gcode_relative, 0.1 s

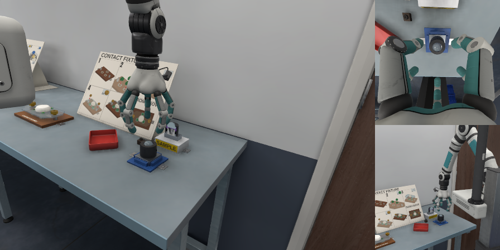R 457 127 134, 1 0 -100, -60 -80 0, 97, tips 0 -57 146, 54 -18 146, 33 46 146, -33 45 146, -54 -17 146. Base. Camera 119 -357 370, 67 64 -38, 71 -69 8

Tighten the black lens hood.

G91 G1 X-12.8 Y-3.9 Z9.5 A0.0 B0.0 C0.0 S99.7
